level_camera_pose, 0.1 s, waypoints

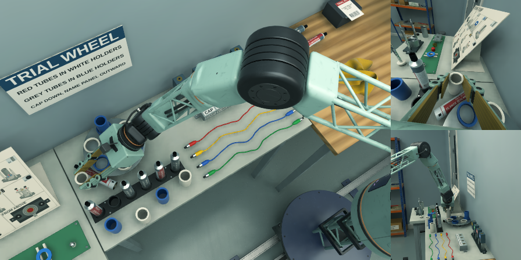R -339 1115 293, -70 62 -35, -44 0 90, 44. Base. Camera 2099, 3 92 39, 100 -4 0
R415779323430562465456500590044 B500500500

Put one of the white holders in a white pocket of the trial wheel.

R419766325431564465455500589041
